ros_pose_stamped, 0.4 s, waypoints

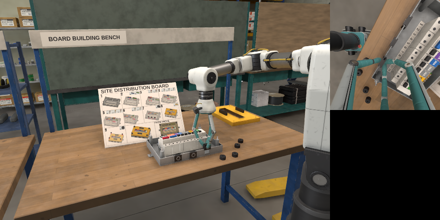R 426 -53 53, -5 5 -100, 88 -46 -7, 8, tips 0 -19 200, 5 2 200, -6 1 200. Base. Camera -21 723 497, 63 -72 -30, -76 -65 -3
pose: {position: {x: 0.4265, y: -0.0530, z: 0.0532}, orientation: {x: -0.855, y: -0.518, z: 0.011, w: 0.034}}
gripper: {position: 0.0081}
thumb: {thumb_x: 0.0000, thumb_y: -0.0193, thumb_z: 0.2004}
index: {index_x: 0.0053, index_y: 0.0018, index_z: 0.2000}
middle: {middle_x: -0.0063, middle_y: 0.0014, middle_z: 0.2001}
base: {forward: 0.0000, left: 0.0000, turn_left: 0.000}

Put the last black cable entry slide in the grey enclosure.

pose: {position: {x: 0.4263, y: -0.0528, z: 0.0403}, orientation: {x: -0.854, y: -0.519, z: 0.009, w: 0.033}}
gripper: {position: 0.0000}
thumb: {thumb_x: 0.0000, thumb_y: -0.0091, thumb_z: 0.1977}
index: {index_x: -0.0010, index_y: -0.0070, index_z: 0.1963}
middle: {middle_x: -0.0001, middle_y: -0.0069, middle_z: 0.1967}
base: {forward: 0.0000, left: -0.0001, turn_left: 0.000}
